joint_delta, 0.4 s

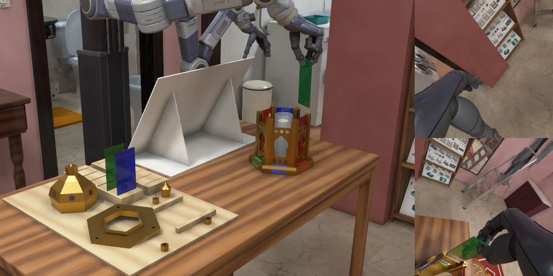R joints 18 90 -71 38 99 -64 -35, 711 -94 292, 7 8 -99, 63 77 11, 0, tips 14 39 124, 23 52 125, 6 53 125, -10 43 56, -22 42 50. L joints 80 20 -11 119 9 -102 -3, 243 549 171, 0 0 -100, -50 -86 0, 96, tips 15 12 123, 21 -106 124, 4 -106 125, -13 -107 122, -28 -104 102. Torso joints 609. Base. Camera 1216 -1415 553, -50 80 -33, 85 53 1

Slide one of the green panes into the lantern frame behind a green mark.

R506499475531467520569500t502515495i499492496m500493496r500500500l501499500 B500500500
